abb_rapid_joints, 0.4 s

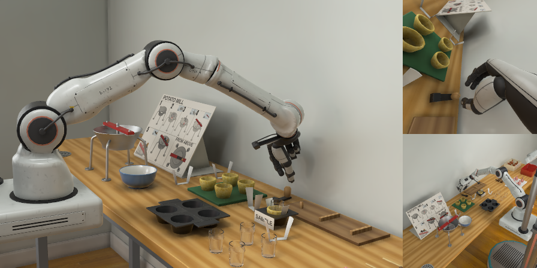R joints 11 56 64 45 59 -143, 864 8 90, 41 2 -91, 28 95 15, 38, tips 21 37 176, 33 96 178, 9 96 178, -14 58 94, -30 55 84. Torso joints 547. Base. Camera -242 -1365 576, 48 85 -20, 87 -49 2
MoveAbsJ [10.9,55.7,63.6,45.0,59.0,-143.5], vmax, fine, tool0;
g_MoveTo 38.0;
Set_thumb [21.2,36.8,176.5];
Set_index [33.2,95.9,178.2];
Set_middle [8.6,96.4,177.7];
Set_ring [-14.0,57.5,93.8];
Set_little [-30.0,55.4,84.4];
Set_torso [547.5];
Set_base [0.0,0.0,0.0];

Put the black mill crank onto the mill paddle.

MoveAbsJ [11.1,57.7,63.8,47.1,57.4,-145.3], vmax, fine, tool0;
g_MoveTo 38.4;
Set_thumb [21.1,36.2,176.5];
Set_index [33.2,96.7,178.2];
Set_ring [-14.1,58.1,93.2];
Set_little [-30.5,55.8,84.0];
Set_base [0.0,0.1,0.0];
